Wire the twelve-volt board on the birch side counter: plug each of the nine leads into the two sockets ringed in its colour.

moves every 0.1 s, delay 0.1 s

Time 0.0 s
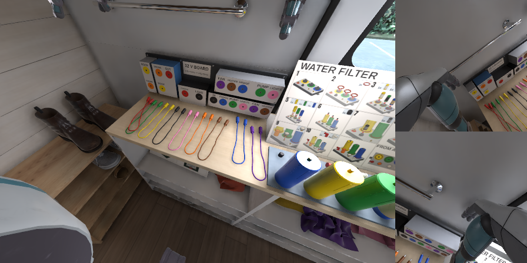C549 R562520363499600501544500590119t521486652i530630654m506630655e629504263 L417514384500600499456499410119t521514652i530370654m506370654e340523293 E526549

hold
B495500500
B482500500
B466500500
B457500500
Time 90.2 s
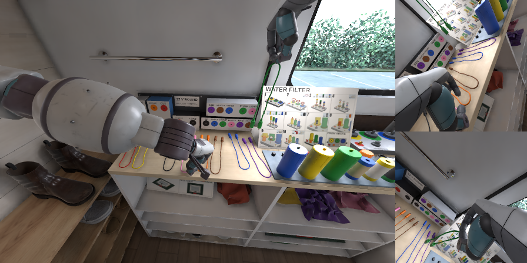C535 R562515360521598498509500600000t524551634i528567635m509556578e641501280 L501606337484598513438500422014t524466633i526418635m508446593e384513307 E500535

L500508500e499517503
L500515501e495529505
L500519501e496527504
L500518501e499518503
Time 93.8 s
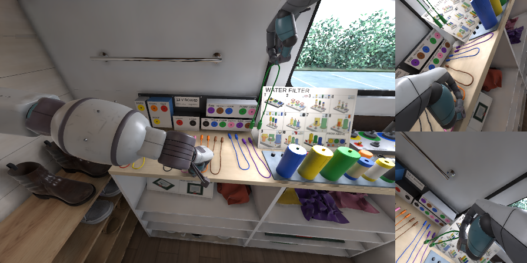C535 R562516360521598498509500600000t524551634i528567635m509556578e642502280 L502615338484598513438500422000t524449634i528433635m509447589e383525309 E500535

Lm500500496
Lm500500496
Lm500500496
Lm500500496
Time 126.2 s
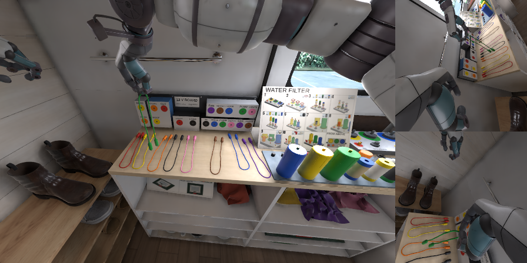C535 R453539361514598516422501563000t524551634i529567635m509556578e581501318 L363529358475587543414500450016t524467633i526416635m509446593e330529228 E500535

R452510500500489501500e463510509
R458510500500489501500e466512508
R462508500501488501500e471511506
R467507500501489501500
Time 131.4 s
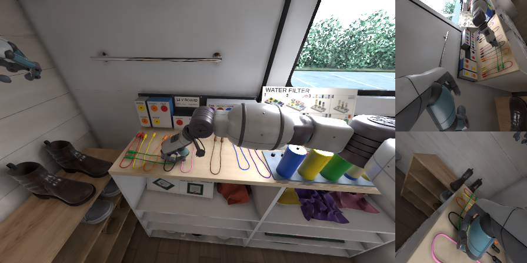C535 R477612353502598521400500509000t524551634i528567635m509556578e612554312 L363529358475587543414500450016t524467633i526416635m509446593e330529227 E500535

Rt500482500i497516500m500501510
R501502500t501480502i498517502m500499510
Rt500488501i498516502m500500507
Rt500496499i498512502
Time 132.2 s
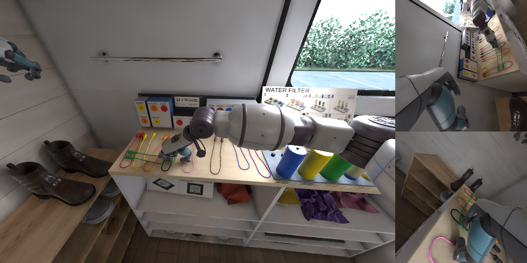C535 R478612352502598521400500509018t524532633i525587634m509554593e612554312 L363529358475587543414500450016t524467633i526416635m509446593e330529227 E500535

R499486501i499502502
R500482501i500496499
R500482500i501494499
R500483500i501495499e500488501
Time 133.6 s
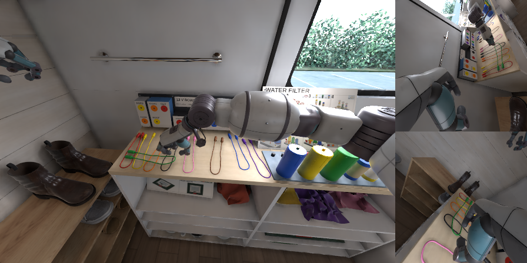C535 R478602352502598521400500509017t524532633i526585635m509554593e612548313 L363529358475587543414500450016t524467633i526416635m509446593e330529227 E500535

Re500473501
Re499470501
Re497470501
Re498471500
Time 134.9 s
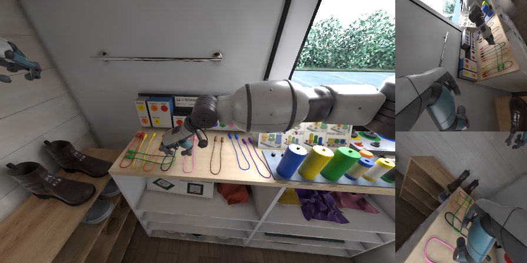C535 R481602352503598521401500513016t524532633i526583635m509554593e614530311 L363529358475587543414500450016t524467633i526416635m509446593e330529227 E500535

R550503492500517500500t500502500i500497499m500500499e540498472
R553502491500519500500t501505499i501495499m500500497e543502468
R555504490500520500500t500500501i500501500m500500501e541506466
R555504491500520500500t500500501e540506464
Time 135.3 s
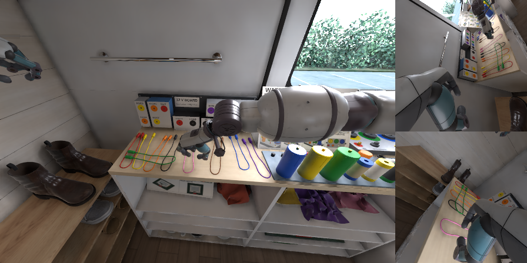C535 R500603349507598520406500535012t524535633i526579634m509555591e630530301 L363529359475587543414500450016t524467633i526416635m509446593e330529227 E500535

R555503492500519499500e538505463
R555503491500519499500t500499500e535505462
R555504491500519499500e534506460
R554503491500519499500e532506459
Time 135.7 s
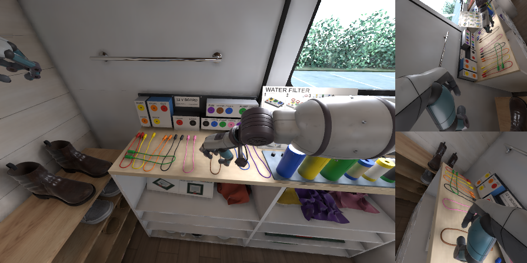C535 R526604344512598517422499562014t524534633i526582635m508554593e649533280 L363529358475587543414500450016t524467633i526416635m509446593e330528227 E500535

R551503492499518499500e527507462
R546503493499516499500e522505466
R535502495500513499500e517504473
R526501496500509499500e510502481
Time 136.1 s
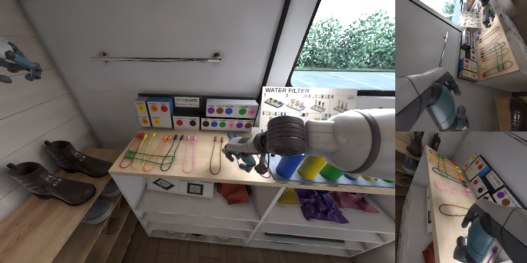C535 R546606341516598513439500579014t524534633i526582635m508554593e659536266 L363529358475587543414500450016t524467633i526416635m509446593e330529227 E500535

R518501497500507499500e507502487
R514501498500505499500e505501490
R508501498500503500500e504500493
hold
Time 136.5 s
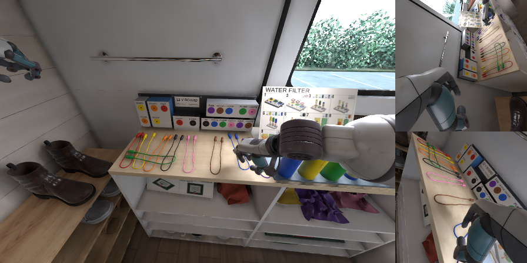C535 R554607340518598511447500584014t524534633i526582635m508554593e661537261 L363529359475587543414500450016t524467633i526416635m509446593e330529227 E500535

hold
R499499501
hold
hold
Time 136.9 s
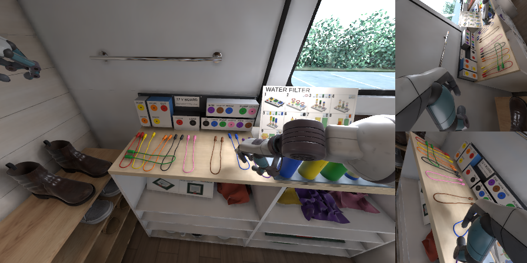C535 R554606339517598511447500585014t524534633i526582635m508554593e661536261 L363528358475587543414500450016t524467633i526416635m509446593e330528227 E500535

R499507500
R498515501
R498518501
R499516501
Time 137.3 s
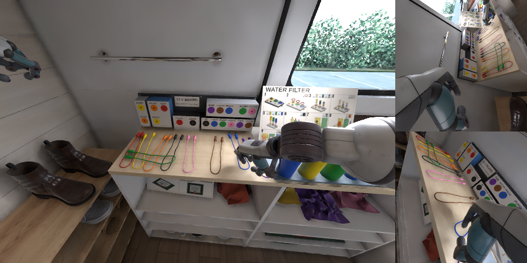C535 R553610340518598511447500585014t524534633i526582635m508554593e661538262 L363528358475587543414500450016t524467633i526416635m509446593e330528227 E500535

R500513499
R500510499
R501508499
R501507499500500499500t500501500i500500502
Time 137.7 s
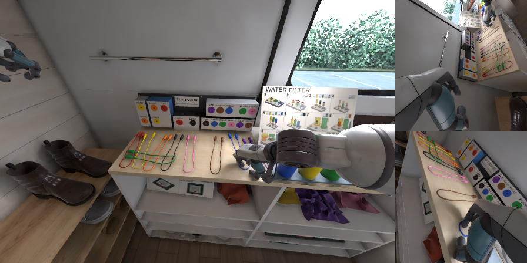C535 R553613340517598512447499585014t524534633i526582633m508554593e661539263 L363528358475587543414500450016t524467633i526416635m509446593e330528228 E500535

Rt500504501i500497502
hold
Ri500497502
Rt500502500i500497501
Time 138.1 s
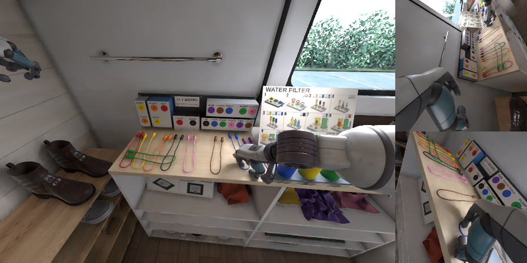C535 R553613340517598512447499585009t524538633i526580634m508554593e661539263 L363528358475587543414500450016t524467633i526416635m509446593e330528228 E500535

Ri500497501
Rt500502500i500497501
R501507499i500497502
Rt500502501i500497502
Rt501503501i500497502
Ri500497502
Rt501503500i500497501
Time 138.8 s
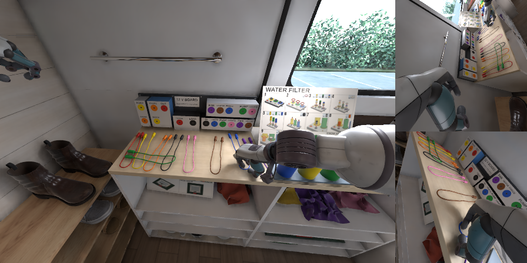C535 R553613340517598512447499585003t524542633i527575634m508554593e661539263 L363528358475587543414500450016t524467633i526416635m509446593e330528228 E500535

Rt500503500i500497501
hold
Rt500503501i500497502
hold
Rt501503501i500497502
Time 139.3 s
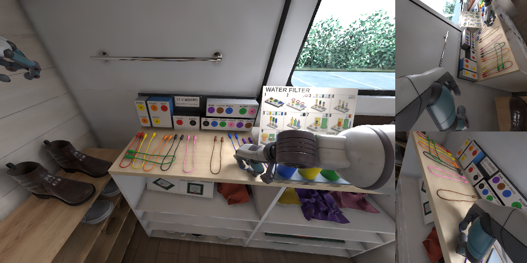C535 R553613340517598512447499585000t524545633i527573634m508554593e661539263 L363528358475587543414500450016t524467633i526416635m509446593e330528228 E500535

Rt500503500i500497501
Rt500503500
Rt500503500i500497501
Rt501503501i500497502
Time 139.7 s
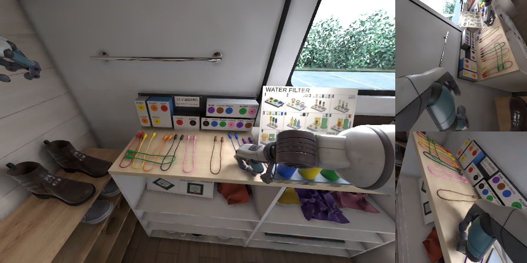C535 R553613340517598512447499585000t523549633i527570634m508554593e661539263 L363528358475587543414500450016t524467633i526416635m509446593e330528228 E500535

Rt501503501
Rt501503501i500497502
Rt500504500i500497501
Ri500497501
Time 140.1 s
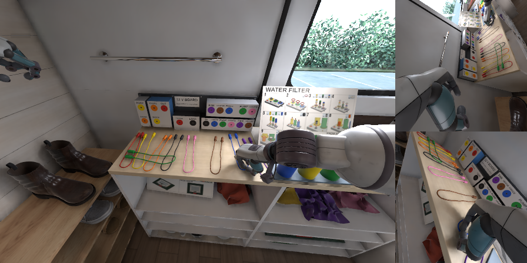C535 R553613340517598512447499585000t524551634i528568634m508554593e661539263 L363528358475587543414500450016t524467633i526416635m509446593e330528228 E500535

Rt501500500i500501501
Rt501503498i500497499m500500498
Rt502507496i501494498m500499496
Rt502510495i502491497
Rm500500496
Rm500500496
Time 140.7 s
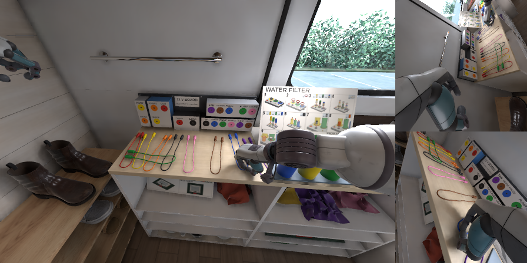C535 R553613340517598512447499585000t524551633i528568634m508554590e661539263 L363528358475587543414500450016t524467633i526416635m509446593e330528228 E500535

Rm500500496
Rm500500496
R501507498m500500496
R501503498m500500496
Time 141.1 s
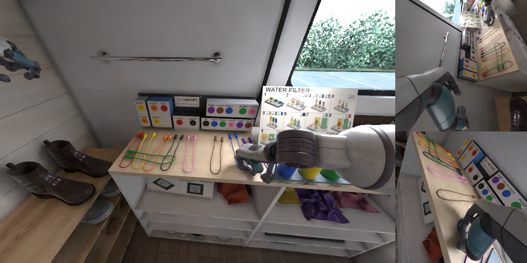C535 R553613340517598512447499585000t524551633i529568634m508554584e661539263 L363528358475587543414500450016t524467633i526416635m509446593e330528228 E500535

R501497499m500500496
R501489500m500501497
R500481502e501489499
R500474507t501508496i500494497m500502498e498486502
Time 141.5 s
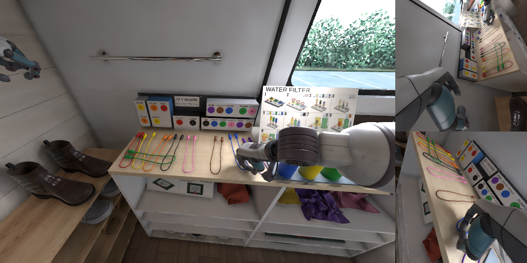C535 R553609340518598512447499585000t524551634i529567635m508555580e661537262 L363528358475587543414500450016t524467633i526416635m509446593e330528227 E500535

R500469514t501505497i500496498e496485505
R500465520e494485508
R499462523e494484509 Le500500500
R499461524e494485510
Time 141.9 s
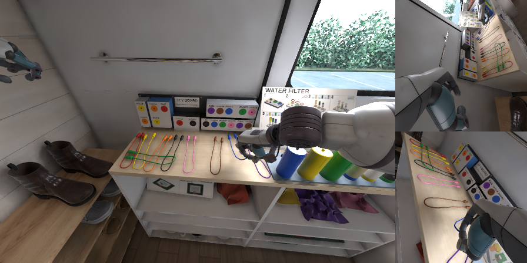C535 R553598346518598512447500585000t524551634i528567635m508556578e660534264 L363529359475587543414500450016t524467633i526416635m509446593e330529227 E500535

R499461525e493485510
R499464527501500500500e492485511
R498466528503500500500e492486511
R498469528505500500500t501506497e492488510
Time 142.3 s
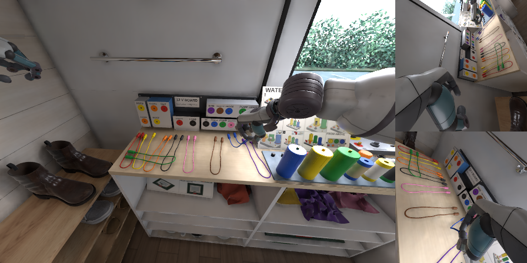C535 R553580358518598513447498585000t524551634i528567635m508556578e656526269 L363529358475587543414500450016t524467633i526416635m509446593e330529227 E500535

R497471529506500499500
R497475530507500499500
R497477530507500499500
R497478531508500500500
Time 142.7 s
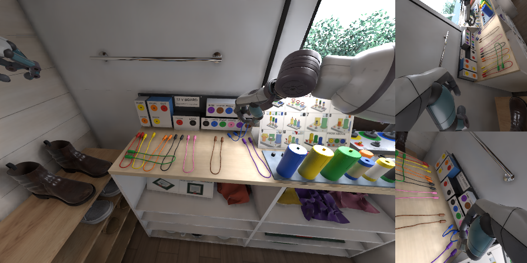C535 R552570368519596520447492584000t524551634i528567635m508556578e653522273 L363528358475587543414500450016t524467633i526416635m509446593e330528227 E500535

R497478531509500500500e490492511
R497479529509500499500
R497480527509500499500t501507496i500495497
R496483523509500499500t501508495i501494497
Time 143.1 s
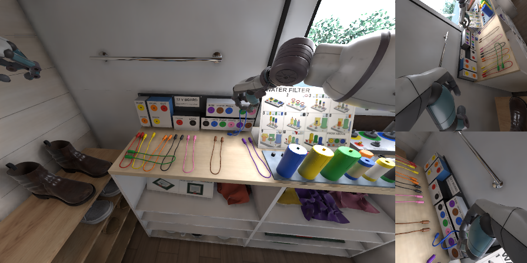C535 R551561381519593531447484583000t524551634i528567635m508556578e650519277 L363528358475587543414500450016t524467633i526416635m509446593e330528227 E500535

R497486521509500499500t501509495i501493497
R497488518510500499500t502510494i502492496
R498488516509500499500t501507496i501495497
R498488512508500500500t501506497i500495498
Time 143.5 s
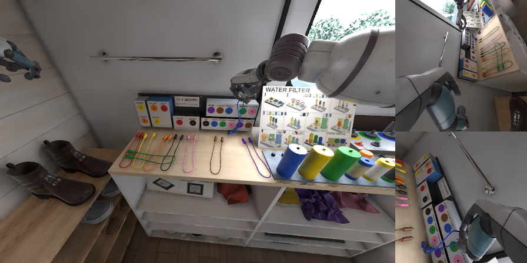C535 R549554391521588543447473580000t524551634i528567635m508556578e647520281 L363528358475587543414500450016t524467633i526416635m509446593e330528227 E500535

R499485509506500500500i500496498e498495501
R499484505
R500482502
R500485500501500500500
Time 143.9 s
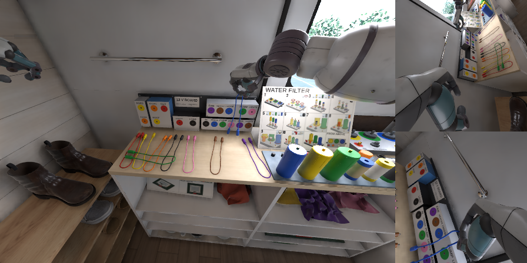C535 R549548393521585548447469579000t524551634i527567635m508556578e646518281 L363529358475587543414500450016t524467633i526416635m509446593e330529227 E500535

R500488500
R500494500
hold
hold
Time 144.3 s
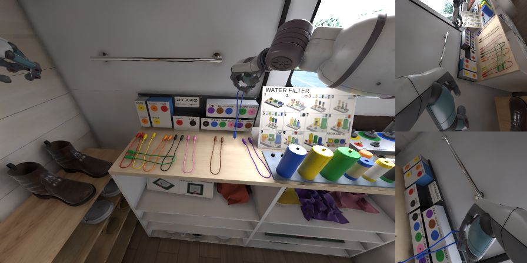C535 R549545393521585548447469578000t524551634i527567635m508556578e646517281 L363529358475587543414500450016t524467633i526416635m509446593e330529227 E500535

R500500500
hold
hold
hold
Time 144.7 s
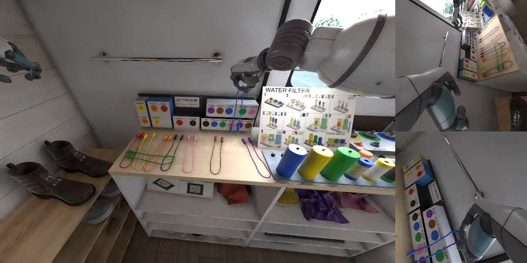C535 R549545393521585548446469578000t524551634i527567635m508556578e646517281 L363529358475587543414500450016t524467633i526416635m509446593e330529227 E500535

hold
hold
hold
R498500500498497500500
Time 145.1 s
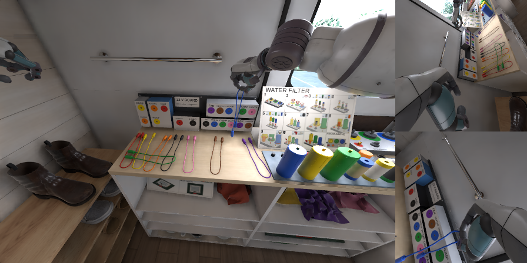C535 R549545393521585548447469578000t524551634i527567635m508556578e646517281 L363529358475587543414500450016t524467633i526416635m509446593e330529227 E500535

R496500500497494500500
R492499499497493500500
R487499498497493500500
R480499498497493500500e494494506
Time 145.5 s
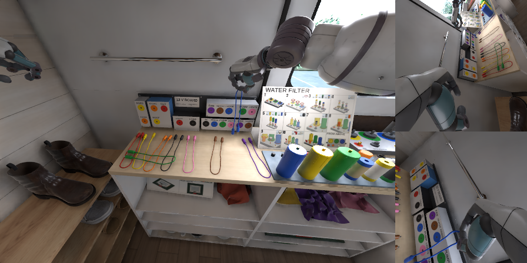C535 R546545393517587546440472575000t524551634i527567635m508556578e645516282 L363529358475587543414500450016t524467633i526416635m509446593e330529227 E500535

R475500498497492500500e490494510
R470500497497492500500e487494513
R466500496496493500500e484494516
R459500496496493500500e480492519
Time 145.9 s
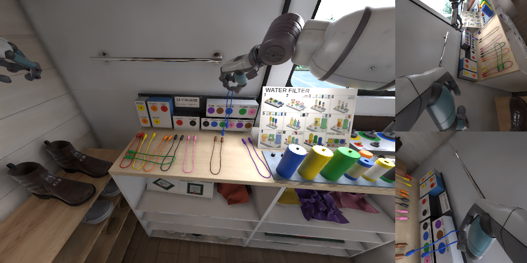C535 R536545392513589544433475570000t524551634i527567635m508556578e642515285 L363529358475587543414500450016t524467633i526416635m509446593e330529227 E500535

R455499496497493500500e475491522
R450500495497493500500e473491523
R447499494497493500500e470491524
R446500494497492500500e467493525
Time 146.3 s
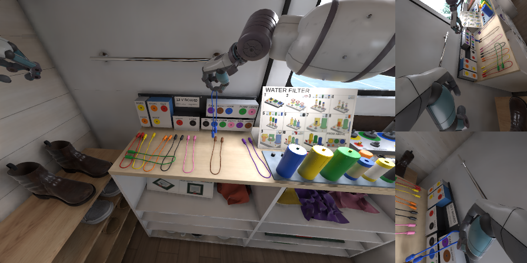C535 R514545390508591541425479563000t524551634i527567635m508556578e629510296 L363529359475587543414500450016t524467633i526416635m509446593e330529227 E500535

R446500494497492500500e466494524
R446500494497493500500e465494523
R446500494498493499500e462494523
R445500494498493499500e461495522
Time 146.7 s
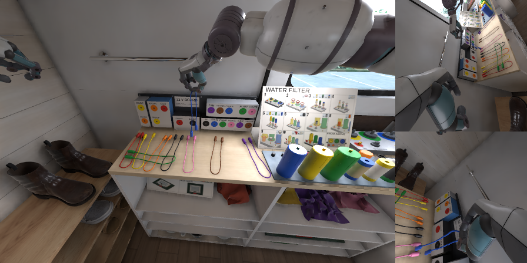C535 R492545387505593537419482556000t524551634i527567635m508556578e614507306 L363529358475587543414500450016t524467633i526416635m509446593e330529227 E500535

R445500494497492499500e458494521
R446500494497493499500e459496519
R446500494498493499500e457497518
R446501494498493500500e456499517
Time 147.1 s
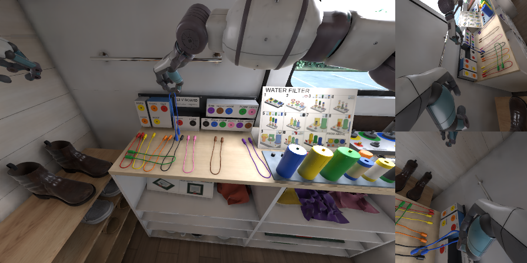C535 R472545385504594534414486549000t524551634i527567635m508556578e601506313 L363529358475587543414500450016t524467633i526416635m509446593e330529227 E500535

R446500494497492500500e455498515
R446500494497492499500
R447500494498493499500
R451501495498493499500e455502510
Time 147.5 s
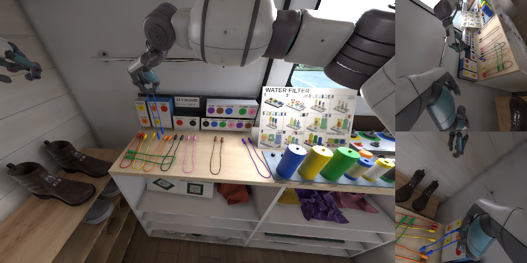C535 R450546383502595531409489540000t524551634i527567635m508556578e583505319 L363529359475587543414500450016t524467633i526416635m509446593e330529227 E500535

R456500496498493499500e458503508
R461499496498493499500i501495498e462503506
R466499496498493499500t501507496i501494497e466505505
R472500497498492499500t501506497i501496498e470505504
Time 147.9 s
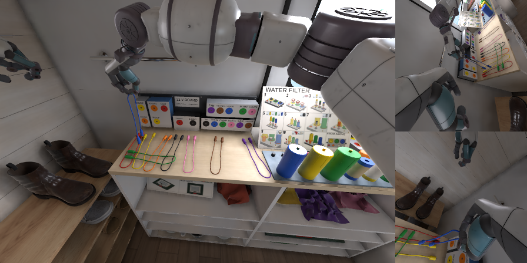C535 R431545381501596527405492530000t524551634i528567635m508556578e562506323 L363529358475587543414500450016t524467633i526416635m509446593e330529227 E500535

R476501497498492498500
R482500498498493498500
R487499499498494499500
R493499500499496500500
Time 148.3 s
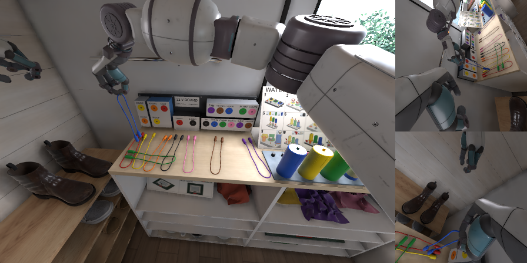C535 R423546380501597524402496520000t524551635i528567636m508556578e553509324 L363529358475587543414500450016t524467633i526416635m509446593e330529227 E500535

hold
hold
hold
R499500500499497499500
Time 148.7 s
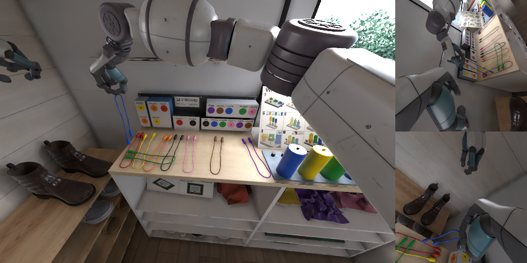C535 R422545380500597524402496519000t524551635i528567636m508556578e552510324 L363529358475587543414500450016t524467633i526416635m509446593e330529227 E500535

R498500500498494498500
R498501500497493497500
R500501501498493497500
R500505500
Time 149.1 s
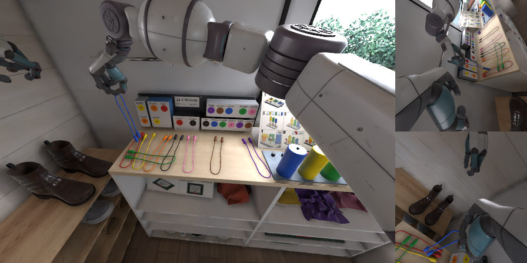C535 R422546380502598521401499510000t524551635i528567636m508556578e549512325 L363529358475587543414500450016t524467633i526416635m509446593e330529227 E500535

R500512500
R501519500e503507502
R503523500e507508502
R510522499e513509503
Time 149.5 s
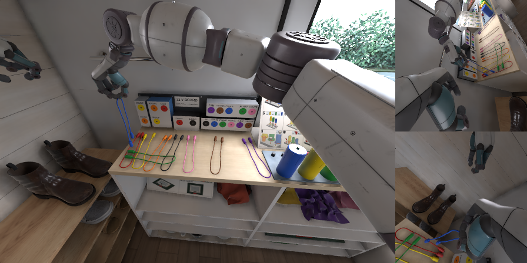C535 R422551380502598521400500509000t524551635i528567636m508556578e549514325 L363528358475587543414500450016t524467633i526416635m509446593e330528227 E500535

R518518499e521508503
R526516498499500500500e526509502
R529517497e530510501
R532519498t501507496i501495497e533509500
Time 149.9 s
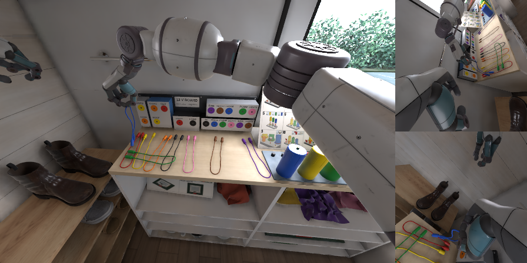C535 R429559379502598521400500509000t524551635i528567636m508556578e556518326 L363529358475587543414500450016t524467633i526416635m509446593e330529227 E500535

R534524498t501506497i501496498
R537526497
R538528496
R538528497t501506496e538515495
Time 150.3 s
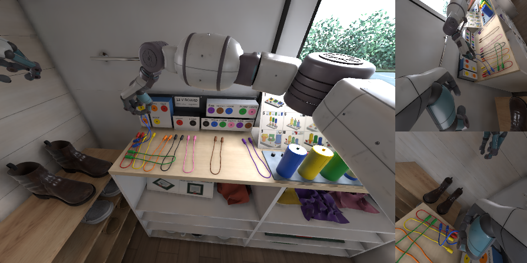C535 R444569378502598521400500509000t524551635i528567636m508556578e571523326 L363529358475587543414500450016t524467633i526416635m509446593e330529227 E500535

R536529497e535513494
R534532497e534515493
R532533497e531519493
R530537498e528521493
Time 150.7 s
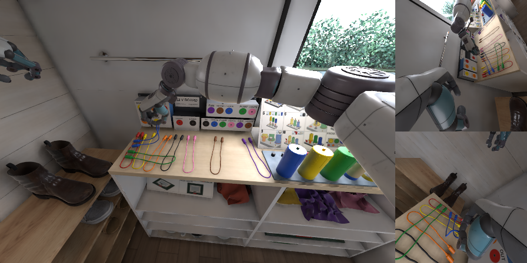C535 R458581376502598521400500509000t524551635i528567636m508556578e586529323 L363529358475587543414500450016t524467633i526416635m509446593e330529227 E500535

R528537498e525520493
R526538498e522519493
R525537497e522518492
R524535498e520517492
